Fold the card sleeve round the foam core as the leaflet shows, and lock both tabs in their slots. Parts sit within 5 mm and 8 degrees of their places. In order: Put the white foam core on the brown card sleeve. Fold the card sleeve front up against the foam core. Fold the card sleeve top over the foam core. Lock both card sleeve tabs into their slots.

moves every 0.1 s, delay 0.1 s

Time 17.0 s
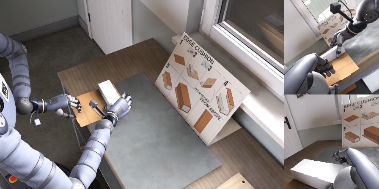C548 R467763474472560575581472552096t515490624i521603625m504603625r488604622l472603603e443727349 L423766459548586515423550460027t515474624i521432625m504432625r488431622l472429609e353727517

Rt499501500
R499503501
hold
R499502501t497501500
Rt496501500 L501500500e504499500
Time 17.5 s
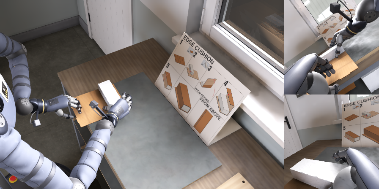C548 R468763474472560575581473552096t518490624i521603625m504603625r488604622l472603603e443727349 L423767459548586515423550460027t515474624i521432625m504432625r488431622l472429609e352727517

Rt495501500 L505501502e506499501
L509502505501499499500e505499501
R499502500 L509502505502499497500
Rt495501500 L507500503504500493500
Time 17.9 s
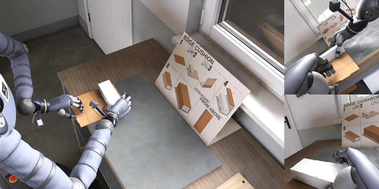C548 R468763474472560575581473552096t517490624i521603625m504603625r488604622l472603603e443727349 L426767460549586516424551460027t515474624i521432625m504432625r488431622l472429609e354727517

Rt495501499 L504499502506500488500t500499500
Rt494501499 L502499501507500485500
L502499501507500486500
Rt494502500 L503498502506500489500t500498500
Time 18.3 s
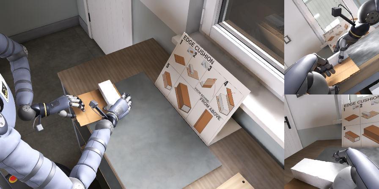C548 R467763474472559575581473552096t516491623i521603625m504603625r488604622l472603603e443727349 L428767461563574523434567466029t515476624i521432625m504432625r488431622l472429609e354728515

Rt495504500 L504499502501500497500
L504500502496500506500t500497500e504495506
L505500503493500515500e505492510
Rt495502500 L505500503490500521500e505491511
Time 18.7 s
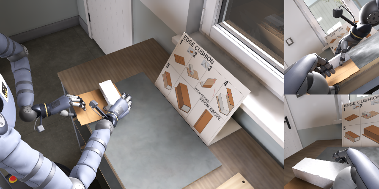C548 R467763474472559575581473552094t516494623i521603625m504603625r488604622l472603603e443727349 L429766462563574523434567465028t515475625i521432625m504432625r488431622l472429609e355728515

Rt495502500 L505500502489500522500e506490511
L505500502489500522500t501497500e508490510
Rt495501500 L505499502488500523500e511490510
L505498503488500523500e513489510
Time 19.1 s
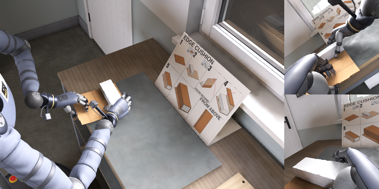C548 R467763474472559575581473552092t515496624i521603625m504603625r488604622l472603603e443727349 L430767462535593509417535457029t515476625i521432625m504432625r488431622l472429609e357724520

Rt496500500 L506497503489500523500t501495499e515489509
R500503501 L506498504489500523500e516489508
L506498504488500523500t501493498m499501501e517489507
L506498503489500521500m499501502e516489505
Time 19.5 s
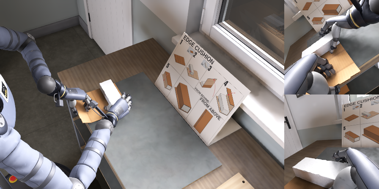C548 R467763474472559575581473552092t515496624i521603625m504603625r488604622l472603603e443727349 L431765463503600492411499454030t515477625i521432625m504432624r488431622l472429609e364719524

Rt496499499 L504499502493500513500t501492498
hold
Rt497499500 L500502501499500502500t501492498
Rt497500500
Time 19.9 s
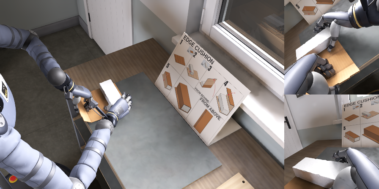C548 R467763474472559575581473552092t515496624i521603625m504603625r488604622l472603603e443727349 L432764463488598484413482455028t515475624i521433625m503433625r488431622l472429609e368716525

Rt497499500
Lm501499501
Lt501493499m501498502
hold
Rt497499499 Lm500497502
hold
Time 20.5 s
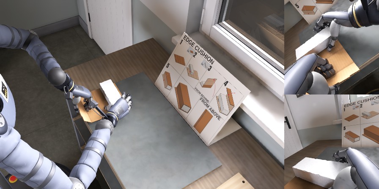C548 R467763474472560575581473552092t515496624i521603625m504603625r488604622l472603603e443727349 L432764463487598484413481455026t515474624i521433625m504434625r488431622l472429609e368716525

Lm500496501
Rt498499500
Rt498500500 Lm500496501
Lt500495499
Lm500496502
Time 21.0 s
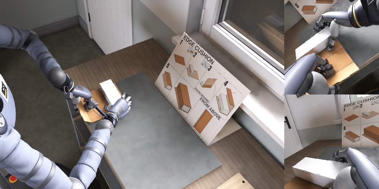C548 R467763474472560575581473552091t516497624i521603625m504603625r488604622l472603603e443727349 L432764463487598484413481455026t515473624i521433625m504433625r488431622l472429609e368716525

hold
Lm500496502
hold
Lt500496499
Lm500495502
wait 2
Rt498499500
hold
Lt500497499
hold
Rt498498500 Lm500494502
hold
